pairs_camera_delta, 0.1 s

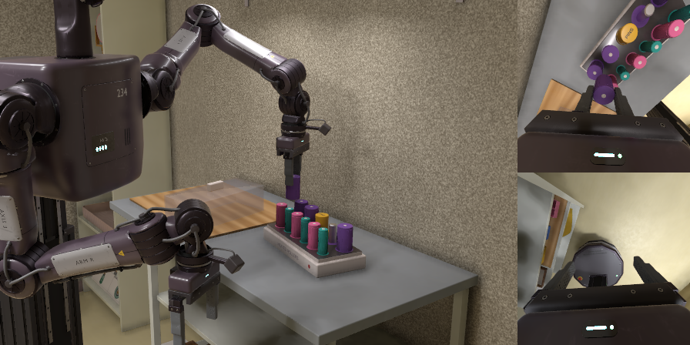R -117 288 1145, 0 97 25, -42 23 -88, 110. L 92 18 1651, -1 97 25, -46 22 -86, 37. Base. Camera 605, 0 -97 -25

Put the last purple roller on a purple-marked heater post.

R: position x=+0 y=+0 z=+0 rotation rx=+0.1 ry=+0.0 rz=+0.0 | L: position x=+32 y=+8 z=-43 rotation rx=-0.2 ry=+0.2 rz=-0.2 grip=-9 | base forward=+0 left=+0 turn_left=+0.0
